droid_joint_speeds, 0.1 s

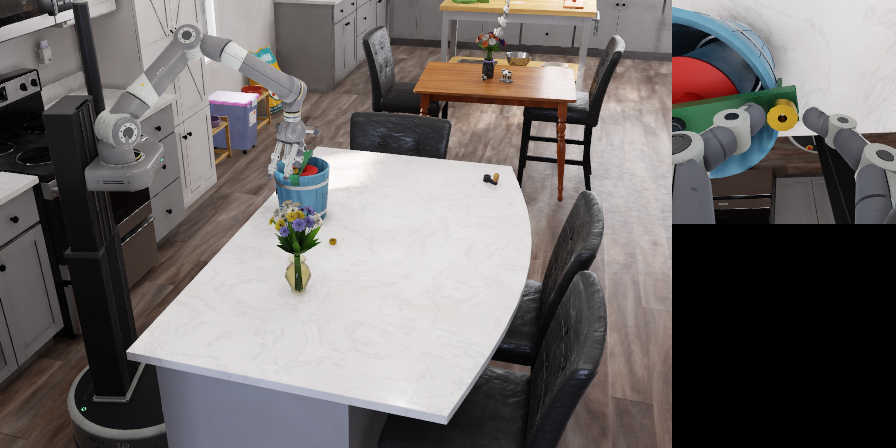R joints -50 49 -58 92 23 77 69, 636 116 249, 0 0 -100, -35 -94 0, 32, tips 0 -29 176, 30 123 158, 0 27 178, -30 123 158. Torso joints 956. Base. Camera 918 -2247 1234, -5 89 -46, 100 5 -1

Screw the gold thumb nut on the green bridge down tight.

[0.24, -0.30, 0.48, 0.04, -0.35, -0.29, -1.53, 0.79, 0.000, 0.000, 0.000, 0.000, 0.000, 0.000, 0.000, 0.000, 0.000, 0.000, 0.000, 0.000, -0.001, 0.000, 0.000, 0.00]
